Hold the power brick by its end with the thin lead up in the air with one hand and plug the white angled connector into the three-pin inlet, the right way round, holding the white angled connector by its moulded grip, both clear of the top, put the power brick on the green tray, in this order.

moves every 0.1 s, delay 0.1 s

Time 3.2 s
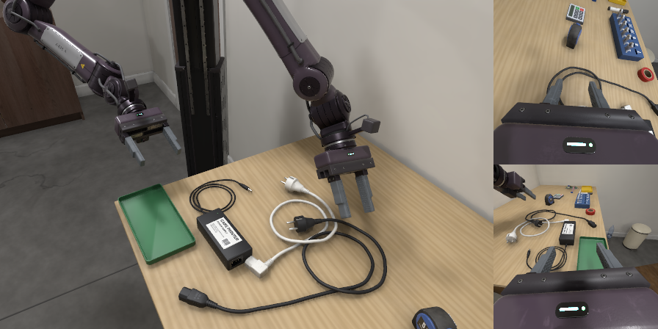C538 R454624409555536425421492439080e355573498 L551630369524570432412486454050e489521436

R524511484506503501500 L460512480508492501500e482507506
R522511485505502501500 L459511483507493500500e482511507
R521512486505502501500 L458510486507493499500
R520514486505503501500 L459509490507492499500
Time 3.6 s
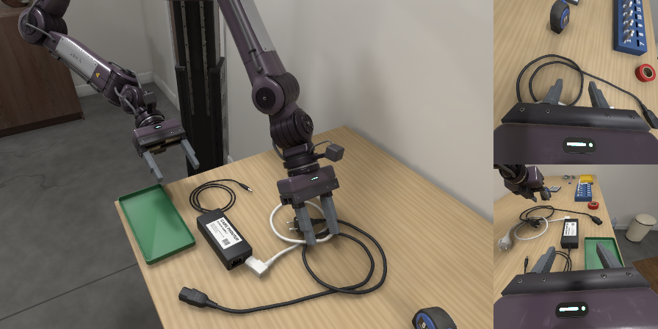C538 R463629402552543426419496441080e363577493 L535635361530576443418490444050e483523438

R521515486505503501500 L460507492506492500500
R520515487505502501500 L461506493505492499500
R519514488504502501500 L462507494505493499500
R515511490503502501500 L470505495504494499500
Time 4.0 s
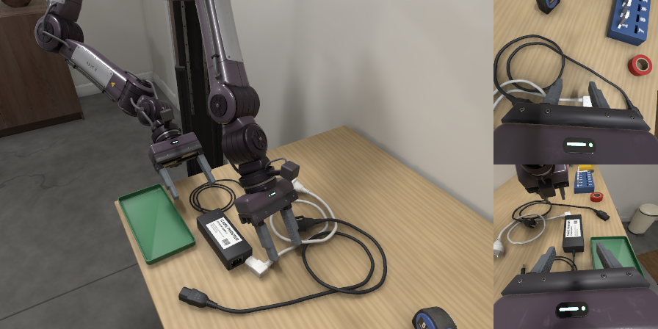C538 R473636396549549428417499444080e376579487 L517639357537581454425497434050e479526440

R511508494502501500500 L479502497503496500500
R505504497 L489500500501498500500
R501500500501500500500 L496500501
R500499501
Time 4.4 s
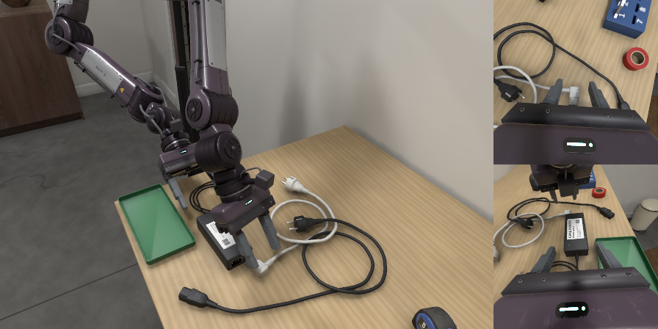C538 R477640393547551428416500445080e383580484 L509640355540582459429500430050e479530441

hold
hold
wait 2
L500498502
R500498502 L500497503
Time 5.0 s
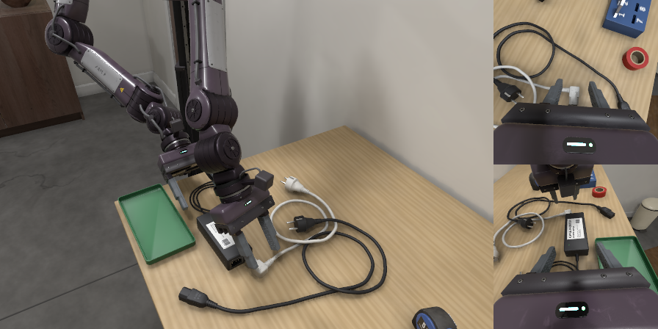C538 R477640393547551428416500445080e383580484 L509640355540582459429500430050e479530441

hold
hold
hold
R501503499500500500494 L501503501500500500485
R503508496 L501507501e504515502
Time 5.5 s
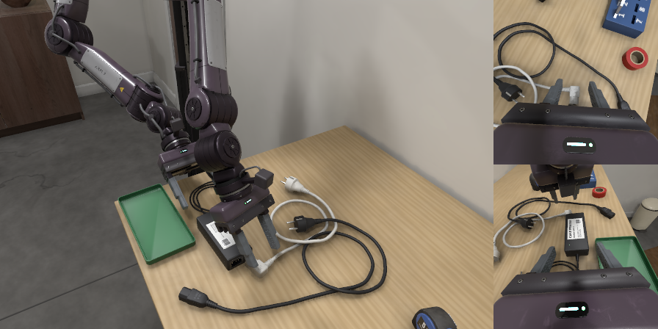C538 R477639393547551428416500445080e383580484 L509640355540582459429500430050e478530441

R506512492 L502512500e507522503
R508515490 L502515499e511525503
R508516490 L503515499
R507514490 L502513499
